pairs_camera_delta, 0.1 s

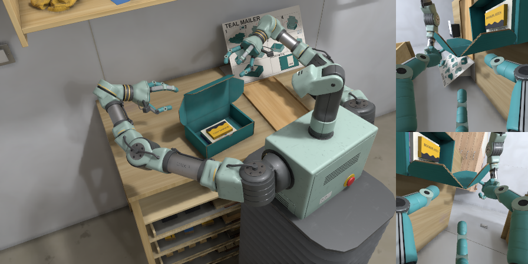R 156 -272 1490, -62 75 -23, -57 -63 -52, 78, tips 0 -48 147, 40 23 146, -40 24 147. L -106 -140 1370, 89 -1 46, -10 97 21, 78, tips 0 47 147, 40 -23 147, -41 -24 147. Base. Camera 1061, -5 -73 -68

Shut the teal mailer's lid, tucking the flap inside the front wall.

R: position x=-3 y=+7 z=-2 rotation rx=+0.2 ry=+0.0 rz=+0.0 grip=+1 thumb thumb_x=+0 thumb_y=+0 thumb_z=+0 index index_x=-1 index_y=+0 index_z=+0 middle middle_x=+0 middle_y=+0 middle_z=+0 | L: position x=+8 y=+2 z=+3 rotation rx=+0.2 ry=+0.1 rz=+0.2 grip=+1 thumb thumb_x=+0 thumb_y=+1 thumb_z=+0 index index_x=+0 index_y=+0 index_z=+0 middle middle_x=+0 middle_y=+0 middle_z=+0 | base forward=+0 left=+0 turn_left=+0.0
